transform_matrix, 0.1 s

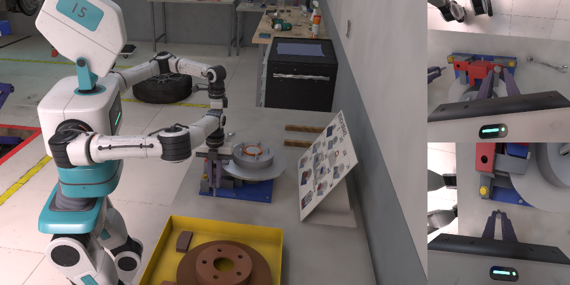R 479 -22 84, 0 0 -100, 98 -22 0, 16. L 498 228 162, 0 0 -100, 2 100 0, 28. Base. Camera 409 -1257 909, 5 88 -47, 100 -5 0
right matrix: 0.221 0.975 0.002 0.479 0.975 -0.221 0.003 -0.022 0.003 0.001 -1.000 0.084; gripper: 0.016
left matrix: -1.000 0.022 0.001 0.498 0.022 1.000 -0.003 0.228 -0.001 -0.003 -1.000 0.162; gripper: 0.028
base: 0.000 0.000 0.000

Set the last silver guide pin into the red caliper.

right matrix: 0.014 1.000 0.002 0.478 1.000 -0.014 0.003 -0.007 0.003 0.001 -1.000 0.109; gripper: 0.000
left matrix: -0.950 -0.313 0.002 0.511 -0.313 0.950 -0.003 0.243 -0.001 -0.003 -1.000 0.162
